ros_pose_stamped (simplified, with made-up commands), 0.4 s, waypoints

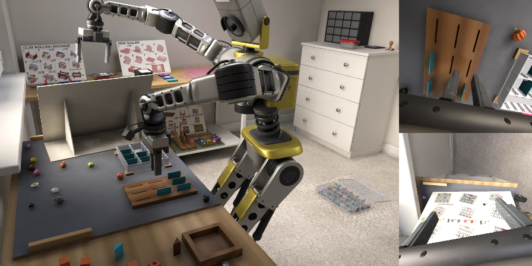R 587 -317 317, 15 0 -99, -88 -45 -13, 110. L 407 218 71, 0 -1 -100, 19 -98 1, 24. Base. Camera 501 1127 551, -23 -90 -37, -97 24 1
right_pose: {position: {x: 0.5866, y: -0.3175, z: 0.3169}, orientation: {x: -0.849, y: 0.524, z: -0.063, w: 0.039}}
right_gripper: {position: 0.1100}
left_pose: {position: {x: 0.4070, y: 0.2181, z: 0.0707}, orientation: {x: 0.995, y: 0.096, z: 0.000, w: 0.004}}
left_gripper: {position: 0.0241}
base: {forward: 0.0000, left: 0.0000, turn_left: 0.000}

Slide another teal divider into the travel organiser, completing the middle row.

right_pose: {position: {x: 0.5865, y: -0.3177, z: 0.3167}, orientation: {x: -0.848, y: 0.524, z: -0.063, w: 0.038}}
left_pose: {position: {x: 0.3952, y: 0.2901, z: 0.0638}, orientation: {x: 0.995, y: 0.096, z: 0.001, w: -0.001}}
